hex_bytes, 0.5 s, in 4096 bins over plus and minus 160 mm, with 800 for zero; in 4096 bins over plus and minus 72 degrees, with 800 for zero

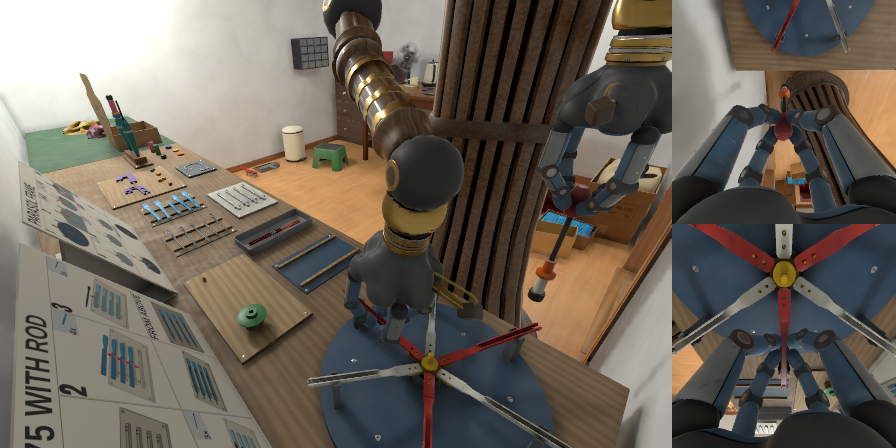R 59 410 348, -11 98 13, -99 -12 2, 15, tips 0 -17 178, 18 0 178, 1 18 178, -17 0 178. L 354 223 405, 0 100 0, -100 0 4, 19, tips 0 18 179, 19 0 178, 0 -20 179, -19 0 179. Base. Camera 484, -2 53 85, 100 5 0

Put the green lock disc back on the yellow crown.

80680582F800800800FF6800800800800800800800800800800800800800800800800800800FB0800800800800800800800800800800800800800800800
